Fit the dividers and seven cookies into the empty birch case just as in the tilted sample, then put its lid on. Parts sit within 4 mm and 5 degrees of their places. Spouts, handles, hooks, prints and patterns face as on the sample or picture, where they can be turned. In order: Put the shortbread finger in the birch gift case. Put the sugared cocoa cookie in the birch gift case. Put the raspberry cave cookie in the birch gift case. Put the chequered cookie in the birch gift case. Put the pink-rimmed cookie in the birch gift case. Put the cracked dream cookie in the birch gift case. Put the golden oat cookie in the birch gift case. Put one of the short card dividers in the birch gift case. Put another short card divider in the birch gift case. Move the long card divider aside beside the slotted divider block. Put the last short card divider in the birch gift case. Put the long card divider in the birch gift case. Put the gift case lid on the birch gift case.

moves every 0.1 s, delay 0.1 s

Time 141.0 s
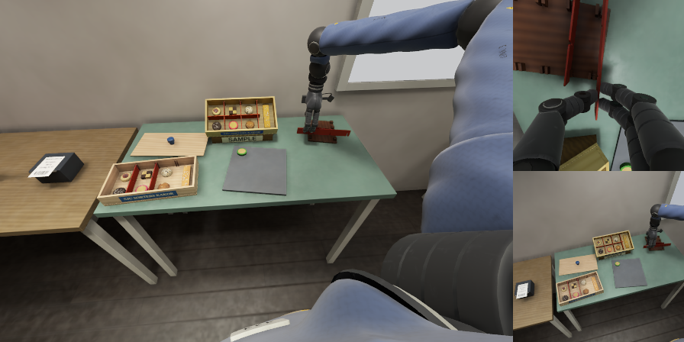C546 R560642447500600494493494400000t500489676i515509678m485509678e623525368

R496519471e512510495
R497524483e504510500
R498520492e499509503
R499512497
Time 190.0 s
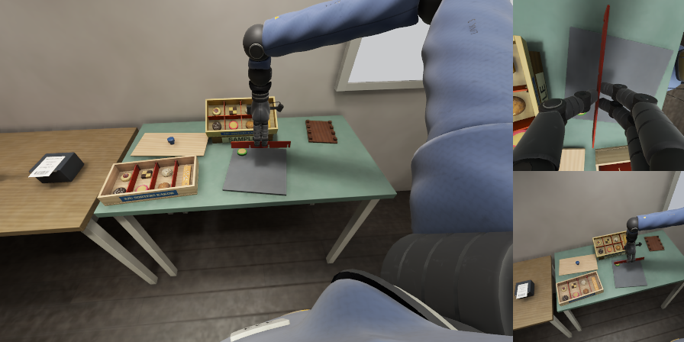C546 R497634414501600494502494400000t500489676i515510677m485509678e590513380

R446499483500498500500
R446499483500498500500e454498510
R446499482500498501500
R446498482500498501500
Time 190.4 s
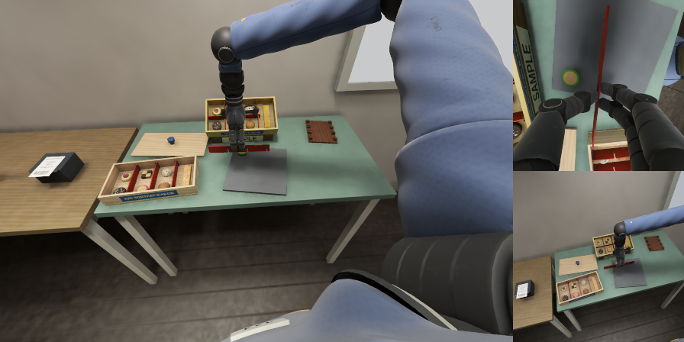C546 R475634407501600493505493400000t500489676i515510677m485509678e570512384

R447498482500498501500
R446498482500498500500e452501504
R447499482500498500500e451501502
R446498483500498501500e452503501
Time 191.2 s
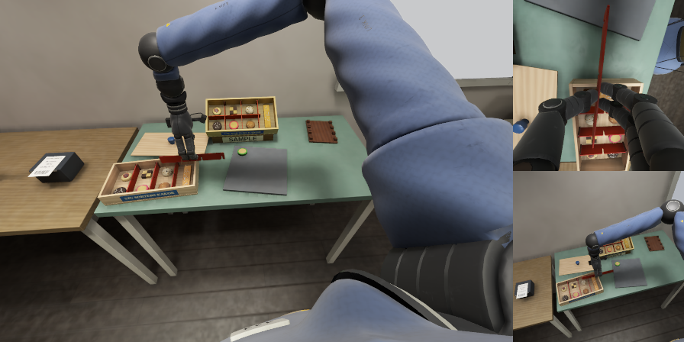C546 R430633393501600493510492401000t500489676i515510677m485509678e529512385

R447499482501498501500
R447499482500498501500e451506490
R447499483500498501500e450505487
R449501483501498501500
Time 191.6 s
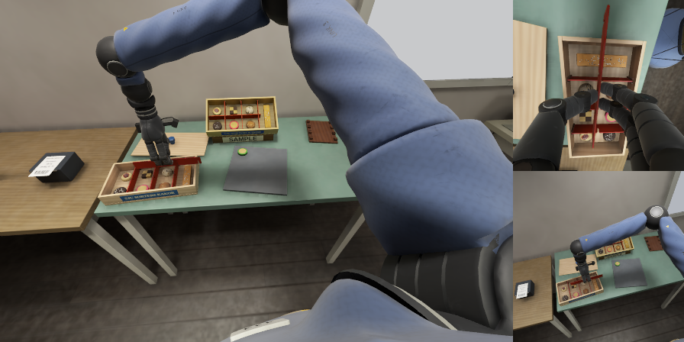C546 R408634387502600492513492401000t500489676i515510677m485509678e508514381

R455505485501498500500
R466506489
R478506492500499501500
R490504496
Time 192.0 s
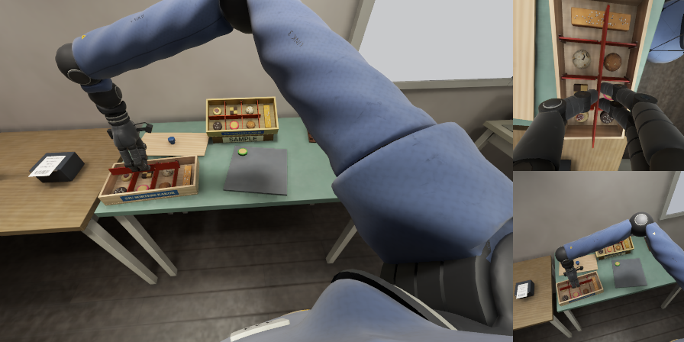C546 R392636382502600493516493401000t500489676i515510677m485509678e494517376

hold
hold
R500498498
R499499498
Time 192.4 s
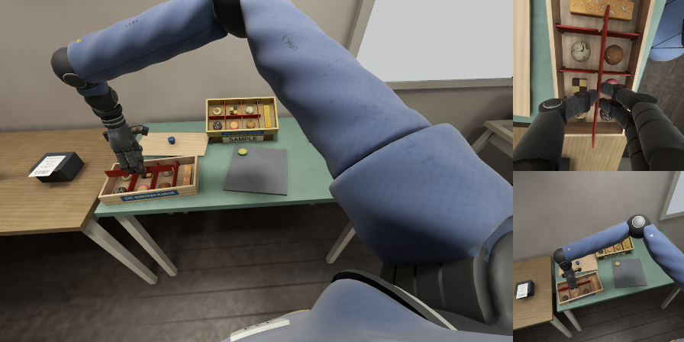C546 R390637381501600493516493402000t500489676i515510677m485509678e493518376

R499501499500499500500
R499503501499498500500
R499505500
R500507499499499500500
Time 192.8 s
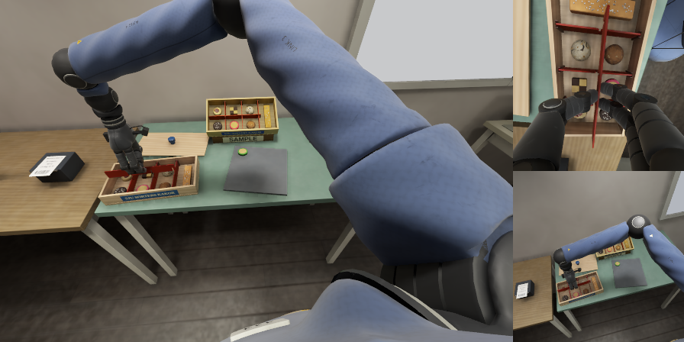C546 R390638382501600492518492402000t500489676i515510677m485509678e493519376

R499507499
R499505499
R499504498
R499504498
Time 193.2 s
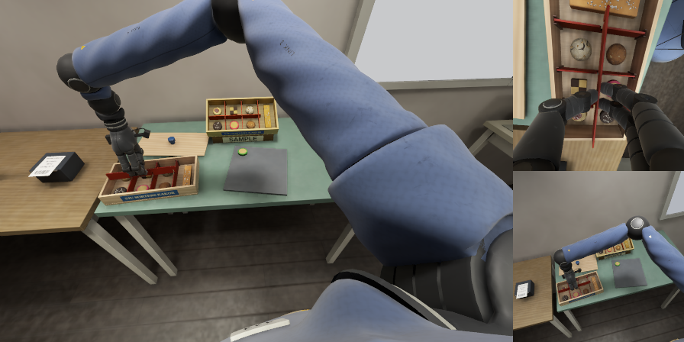C546 R389641382501600491518491402000t500489676i515510677m485509678e492521377

hold
hold
hold
R499502499
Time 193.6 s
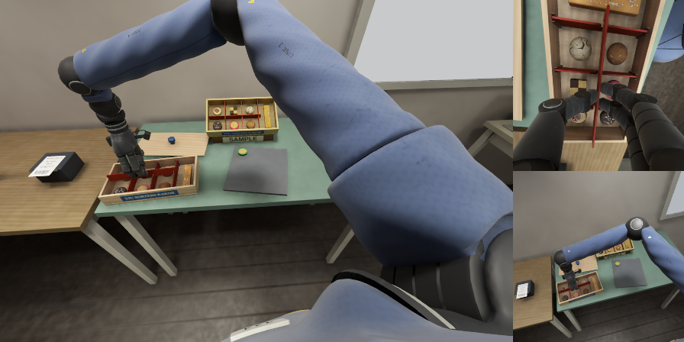C546 R389642382501600491518491402000t500489676i515510677m485509678e492522377

R499506500
R499508499
R500508499
R500509499501500499500
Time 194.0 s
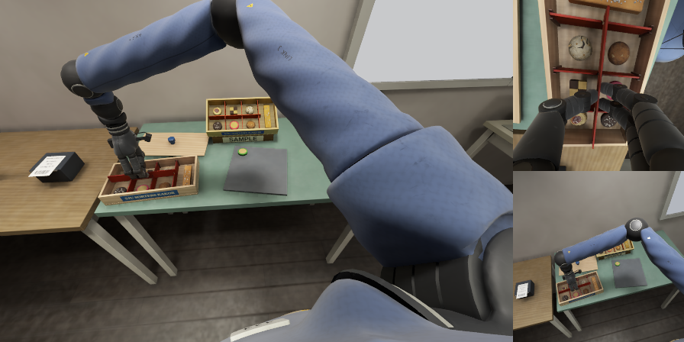C546 R389645382501600491518491402000t500489676i515510677m485509678e491524377

R500510499e493506498
R500510498e495506499
R500508498500500500500
R500505498
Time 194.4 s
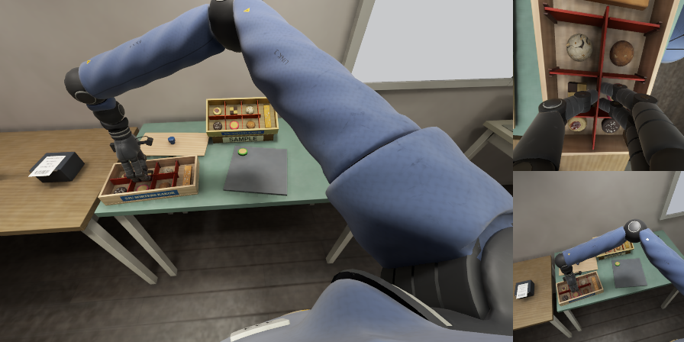C546 R389650382502600492518492402000t500489676i515510677m485509678e490526377

hold
hold
hold
hold
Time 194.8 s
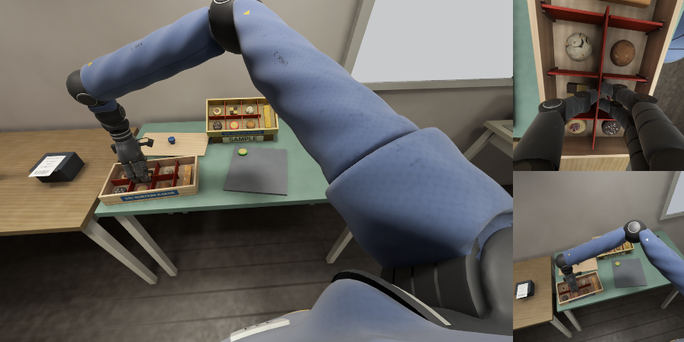C546 R389650382502600492518491402000t500488676i515511678m485509678e490526377

Rt500507497i500495498m500494498
Rt500501500i500499500m500499500
Rt500499500i500501500m500501500
Rt500497500i500503500m500503500
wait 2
Ri500500499
Ri500500501m500502500
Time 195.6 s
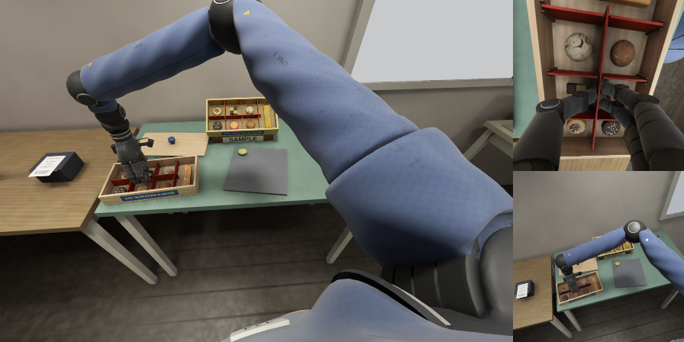C546 R389650382502600492518491402004t500486676i515513677m485512678e490526377

R499496499t500499500i500501500m500502500
R499490499i500501501m500502500
R500480499i500501500
R500470499
R500463499
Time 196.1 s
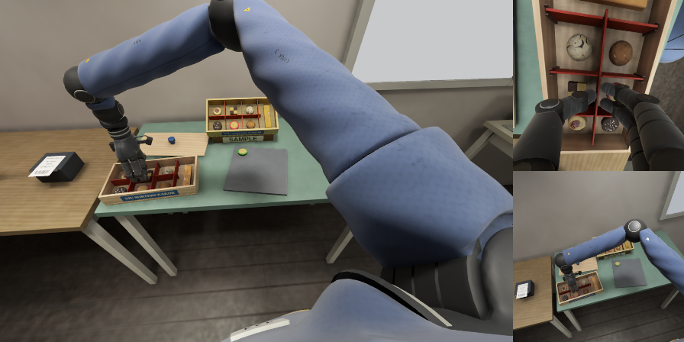C546 R389645382502600492518491402007t500485676i515514678m485514678e491522376

R499460499
R499462499t500499500e500479493
R499470499e499484494
R500481499e499491496
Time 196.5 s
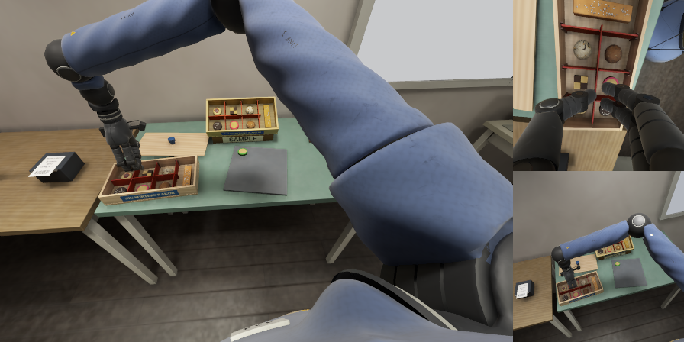C546 R389630382502600492518492402007t500485676i515514678m485514678e493513374

R500492499e498498498
hold
hold
hold
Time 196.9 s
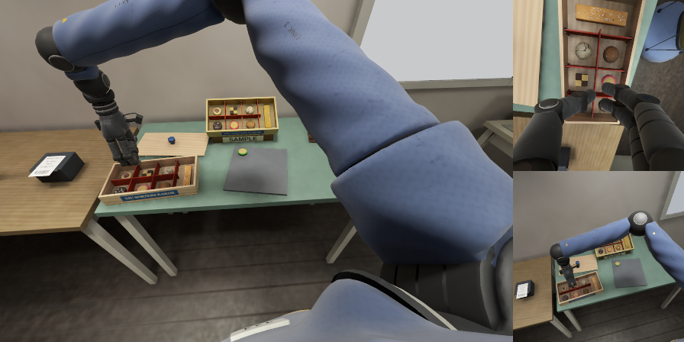C546 R389627382502600492518491402008t500484676i515514678m485514678e493511374

hold
R501500508500494500500t500496500i500505500m500505500
R502501518501487500500t500487500i500513500m500513500
R503502524501484500500t500487500i500514500m500514500
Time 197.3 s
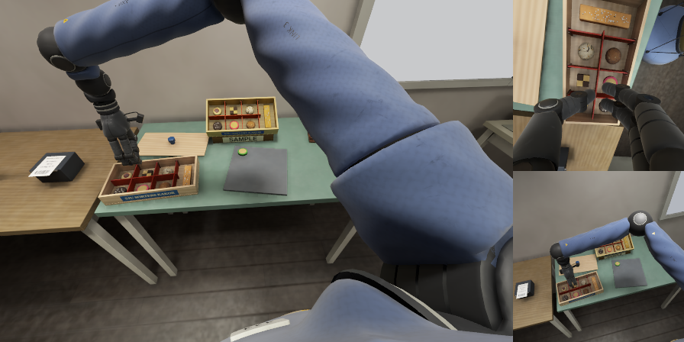C546 R390627386503600492527492404016t500480676i515518678m485518678e492511373

R504503525501483500500
R504503526501482501500
R504503526502481501500
R504503526502481501500
